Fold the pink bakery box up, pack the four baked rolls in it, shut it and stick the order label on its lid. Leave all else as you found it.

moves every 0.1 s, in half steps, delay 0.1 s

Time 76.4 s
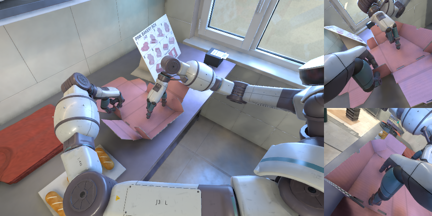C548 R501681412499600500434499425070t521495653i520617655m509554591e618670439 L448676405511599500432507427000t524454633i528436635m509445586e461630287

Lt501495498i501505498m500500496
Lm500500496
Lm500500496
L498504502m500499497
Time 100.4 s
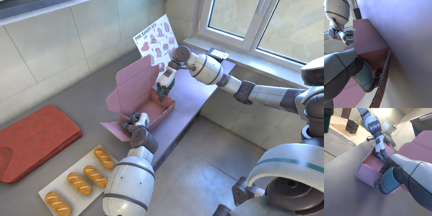C548 R509674429485598485439478424000t522545651i524574654m509557577e629672441 L464676389422540549445495417000t524455633i529436635m509444578e474646231

R492538499t500500499i500500499 Lt501492497
R490528497499500492500t500499500i500500499m500500501e496496502 Lt501493497i501506497
R490518497501500492500e494492504 Li501505497
R492514499 L490522505509502509500t501494498
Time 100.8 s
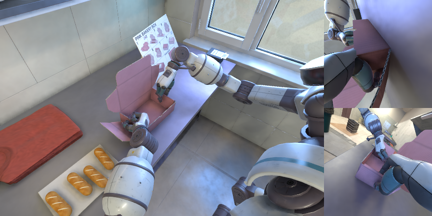C548 R509674429486598486439481423004t522543651i524576653m509557575e628671442 L464677389422540549445495417000t524455633i528436635m509444578e474645231

Rt500501500i500499500m500500503 L488524507509502507500
R494512500 L486526507509502507500i501505498
Rm500499504 L484528507506502506500t501495498
Rt500503499 L483530509
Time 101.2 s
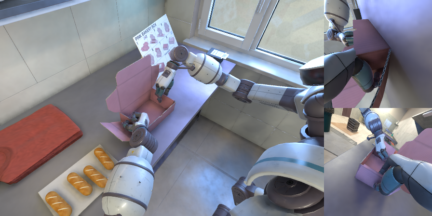C548 R509674429488598487438482423006t522541652i524577653m509558577e628670442 L464677390423541549445495417000t523455633i528436635m509444578e474645231

Ri500498500m500499503 L481530511506502506500
Rt500504499 Li501504498
hold
Rt500505498i500497499
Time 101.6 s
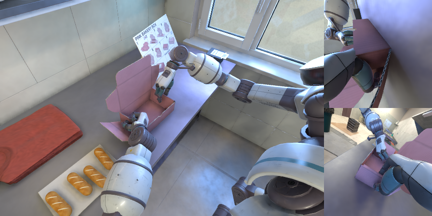C548 R508674429488598487438482423006t522540652i524577654m509556578e627670442 L464678390424543548444495417000t523456633i528437634m509444577e473644232

hold
Rt500506498 Lt502495499i500503499
R496518498m500501502 Li500502499m500501502
R498520498t500507498 Lt501496499m500501504
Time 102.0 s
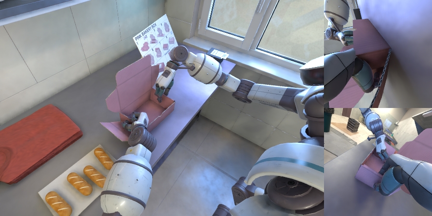C548 R508674429488598487438482423005t522540651i524576653m509556579e627670442 L464678390424543548444495417000t523456633i529437634m509444577e473644232

R500520498498502498500i500498499 L480526507t501497500i500501500m500501505
L479526509m500501507
Rt501508499 L477526512m500501508
Rt501499501i499504501m499497516 L479528511t501498499m500501508
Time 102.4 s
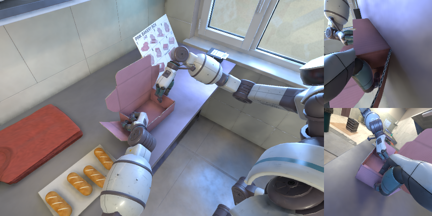C548 R509674428488598487438482424005t521541651i524576653m509558579e628671442 L463678391424543549444495417000t523456633i528436635m509445579e473644232

Rt501496502i499505502m500497514 L481528509m500500508
Rm500498511 Li500501499
Lm500500509
Rt500497500i500499500m500499506
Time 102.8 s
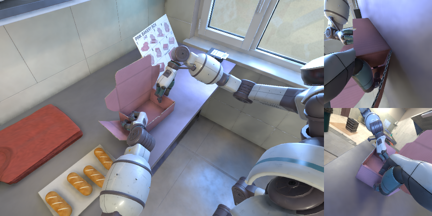C548 R509674428487598487438481424009t522538653i523582655m509553586e629671442 L463677391424542550443495418000t524456634i528435635m508446580e473644232

Rm499500507
Rt500503500m499502508 Lt501496498i501504498
R494524500500502496500m499502507 Lt501489495i502510495m500499507
R492524501500506496500 Lt502483491i503516490m500499505
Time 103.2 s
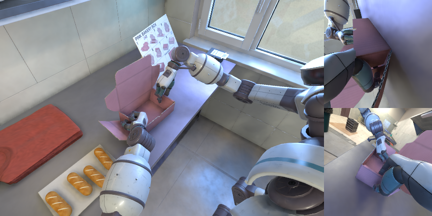C548 R509674428487598486438481424010t522536653i523582655m509552587e629671442 L463677391424542550443495418000t524456633i528435635m508446581e473644232

R492522499502504494500t500504500m500502506 Lt503480489i504518488m500499502
R492522501503500492500t500504500 Lm500499500
R492520499503500492500 L484528505t503479489i504518487
R492520501504500494500t500506498i501491498m500502505 L486528505m501499499
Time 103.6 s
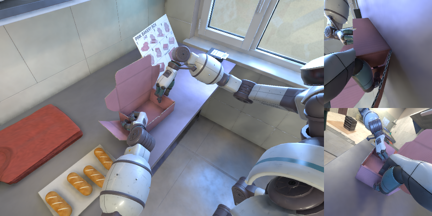C548 R509674428488598488436483426005t522541653i523582655m509552587e629671442 L463677391424542550443495418000t524455633i528436635m508445580e473644232

R494518500t501518494i503479494m500502502
Rt503529487i505469488m500502499
R494516502498500496500t503530487i505470488m500501497
R494514502496500500500t503531487m500500497
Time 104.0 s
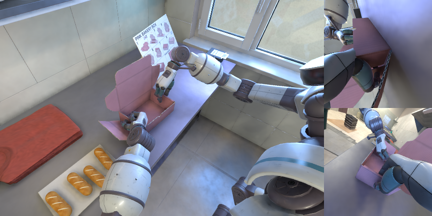C548 R509674428489599490435485425001t522543653i524577654m509554585e629670443 L463677391424542549444495418000t524455633i528436635m509444579e473644232

R496514504492498503500t504532487m500500497
R498512504490498505500i504477490m500500497
R496512502492500503500m500500497
hold
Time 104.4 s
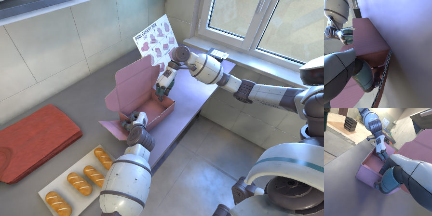C548 R509674429486598486436481426000t523545652i525570652m509556581e630672442 L463678391424542549444495418000t524455633i528436635m509444579e473644232

hold
R494522500t502527489i503482493m500500499
R494532500t502524490i503485494
R496542502t502522491
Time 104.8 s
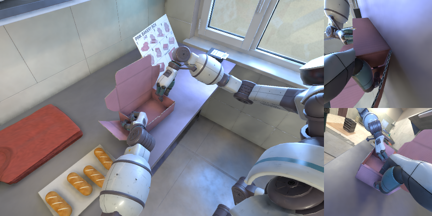C548 R509674429486598485436480426000t523546652i525569652m509557579e630672442 L463677391424542549444495417000t524455633i528436635m509444579e473644232

R496550502t501520492i502486494
R496552502t501519493i502487494
Rt501518494i502488495
hold
Ri502488496
hold
R496558502t501517494i502489496
R498564504
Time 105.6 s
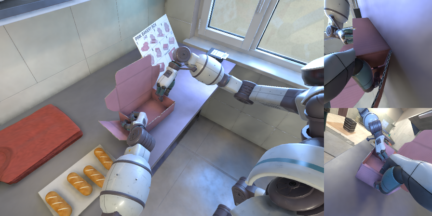C548 R509674429485598486436479426000t523546652i525570652m509558578e630672442 L463677391424542549444495417000t524455633i528436635m509444579e473644232

hold
hold
R496568502 L488524505500500502500t503481489i504517488
R496570502 L490522505494500494500t503482491i504516490
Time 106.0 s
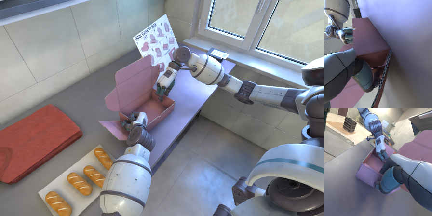C548 R509674429484598486436479426000t523546652i525570652m509558578e630672442 L463678391424543549444495417000t524455633i528436635m509444579e473644232

R496570502 L492518505491500489500t503484491i503515490
L494514502487500487500t503484492i503514491
L494514502491500491500t503485492
Lt503486493i503513491
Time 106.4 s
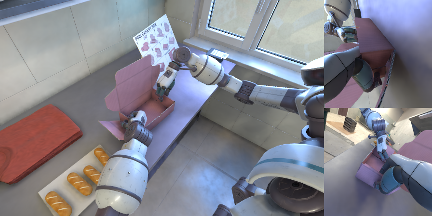C548 R509674429484598486437479425000t523545652i525570652m509558578e630672442 L463678391428552546443493418000t524454633i528436636m509444579e471640234

L496516502498500498500
Lt502486493i503513492
hold
R496568502 Lt502490495i502510494
R496556500 L494514502496502496500t501497498i501503498
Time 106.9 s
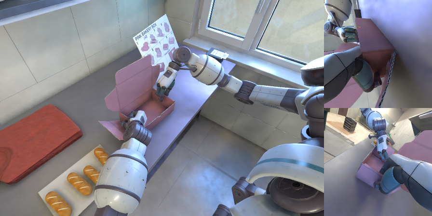C548 R509674429484598487437479425000t523545652i525570652m509558578e630672442 L463678390429553546443494418000t523454633i528436636m509444579e471639234

R496542500 L492512503495504492500t500501500i500499500
R496528500 L490510501491504487500
R494516498 L490506501487504481500
R494514498 L490502501482506475500t501501500i500499500
